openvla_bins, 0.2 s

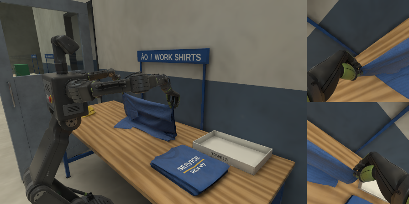R 128 29 1274, 3 96 27, 76 -20 61, 0, tips 15 37 125, 22 51 126, 3 50 126, -13 47 122, -28 49 110. L -275 -87 1743, 4 96 26, -76 20 -62, 1, tips 15 -35 125, 21 -51 126, 3 -51 125, -13 -48 122, -27 -49 109. Base. Camera 619, -3 -96 -26

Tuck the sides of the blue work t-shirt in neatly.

128 128 128 128 128 128 0 128 128 128 128 128 128 128 128 128 128 128 128 128 128 128 128 128 128 128 128 128 0 128 128 128 128 128 128 128 128 128 128 128 128 128 128 128 128 128 128
